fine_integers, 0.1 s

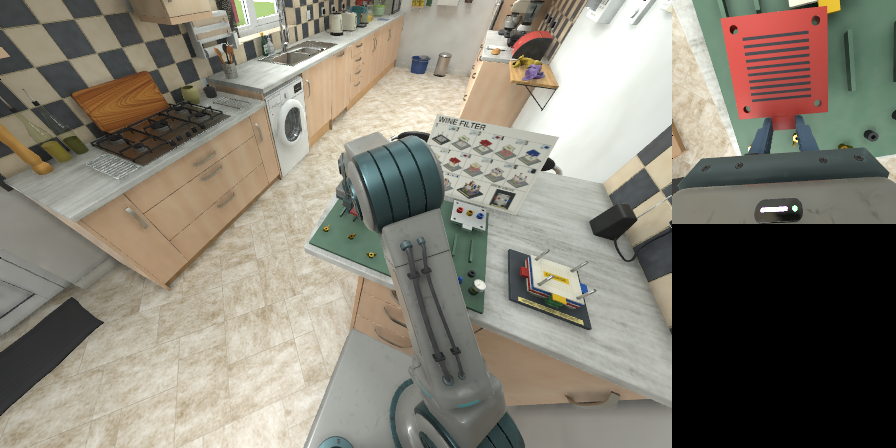R 519 353 91, 17 -2 -99, -13 -99 0, 31. Base. Camera -6 183 669, 59 27 -76, 42 -91 0
51868,35306,9100,31171,-1987,2708,3119,0,0,0

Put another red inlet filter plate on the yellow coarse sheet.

52308,29473,10097,30749,-4341,2707,1479,0,0,0
